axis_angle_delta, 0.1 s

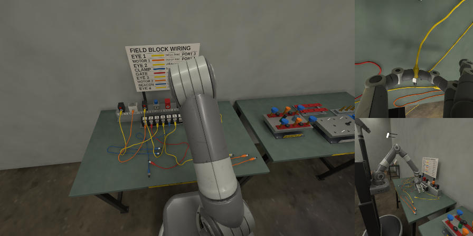R 535 -94 71, -4 -21 -98, 5 -98 21, 7, tips 0 -11 157, 30 114 166, 0 19 159, -30 114 166. Base. Head -8 47. Camera 19 146 815, 67 -9 -73, -14 -99 0

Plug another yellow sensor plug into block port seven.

position: -0.4 3.2 2.2; rotation: -0.13 -0.01 0.99 19.2; gripper: 0.0; thumb: 0.0 0.5 -0.3; index: 0.0 -0.2 0.2; middle: 0.0 -0.8 -0.4; ring: 0.0 -0.3 0.2
base: 0.0 0.0 0.0
